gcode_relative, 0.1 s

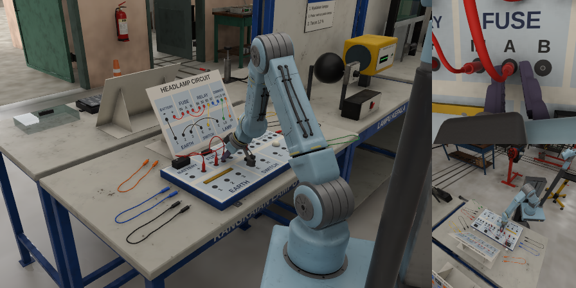R 408 -390 22, 55 -15 -82, -29 -96 -1, 17. Base. Camera 112 801 666, 24 -87 -43, -96 -27 0

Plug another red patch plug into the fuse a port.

G91 G1 X-3.1 Y1.6 Z9.6
